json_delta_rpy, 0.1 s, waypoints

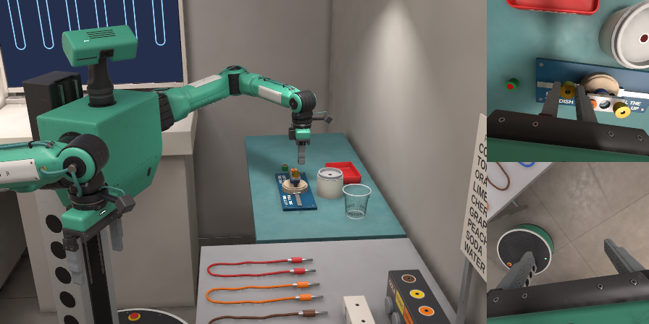R 424 -549 256, 0 0 -100, 0 -100 0, 110. L 524 446 92, 0 0 -100, 36 -93 0, 23. Base. Camera 1022 -1252 812, -36 85 -38, 92 38 -2

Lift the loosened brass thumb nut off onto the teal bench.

{"right": {"position": {"x": 0.7, "y": -0.4, "z": -0.8}}, "left": {"position": {"x": 2.1, "y": 9.3, "z": -52.6}, "rotation": {"roll": 0.0, "pitch": 0.0, "yaw": -24.4}, "grip": 0.13}, "base": {"forward": 0.1, "left": -0.2, "turn_left": 0.1}}
